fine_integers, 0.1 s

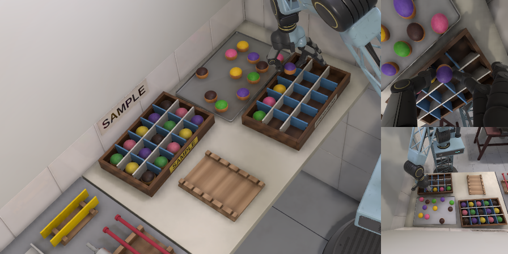R 573 -252 94, -4 -3 -100, -79 -61 5, 37, tips 0 -31 176, 30 111 167, 0 29 178, -30 110 168. Base. Camera 39 1065 1508, 39 -51 -77, -87 -48 -13
57265,-25182,9362,27744,-13653,-352,3700,0,-3131,17589,3034,11125,16728,0,2899,17810,-3034,11035,16756,0,0,0

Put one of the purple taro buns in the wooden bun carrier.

57338,-25254,8751,27741,-13656,-354,2246,0,-2931,17589,3034,11141,16719,0,2699,17810,-3034,11001,16778,2,0,0
